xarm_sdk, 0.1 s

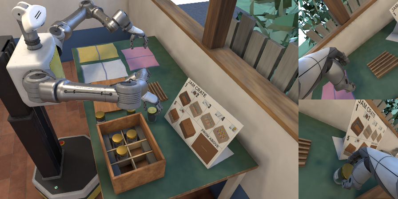R 617 -102 83, 0 -1 -100, 90 -43 1, 56, tips 13 15 134, 25 87 135, 6 89 135, -11 87 131. L 598 290 293, 0 0 -100, -100 -10 0, 69, tips 12 -8 134, 25 -94 136, 6 -94 135, -11 -94 131. Base. Camera 405 -1022 1046, 15 72 -68, 98 -19 2
right.set_servo_cartesian([617.2, -101.9, 83.3, 179.7, 0.3, 64.8])
right.set_gripper_position(461)
right.move_thumb(12.8, 15.1, 133.7)
right.move_index(24.8, 86.7, 135.4)
right.move_middle(6.4, 88.5, 135.4)
right.move_ring(-11.4, 87.3, 131.2)
left.set_servo_cartesian([598.3, 290.1, 293.3, 179.9, 0.2, -84.5])
left.set_gripper_position(570)
left.move_thumb(11.6, -8.1, 134.0)
left.move_index(24.5, -93.8, 135.6)
left.move_middle(6.3, -93.8, 135.5)
left.move_ring(-11.4, -94.4, 131.2)
base.move(0.0, 0.0, 0.0)

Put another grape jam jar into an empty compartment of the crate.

right.set_servo_cartesian([617.0, -101.7, 83.3, 179.7, 0.2, 64.8])
right.set_gripper_position(419)
right.move_thumb(13.8, 19.0, 133.7)
right.move_index(24.8, 81.8, 135.4)
right.move_middle(6.4, 89.5, 135.4)
right.move_ring(-11.4, 82.3, 131.2)
left.set_servo_cartesian([598.3, 290.2, 293.3, 180.0, 0.2, -84.5])
left.set_gripper_position(568)
left.move_thumb(11.6, -7.3, 133.9)
left.move_index(24.3, -93.8, 135.6)
left.move_middle(6.3, -93.6, 135.4)
left.move_ring(-11.4, -94.5, 131.2)
base.move(0.1, 0.0, 0.0)
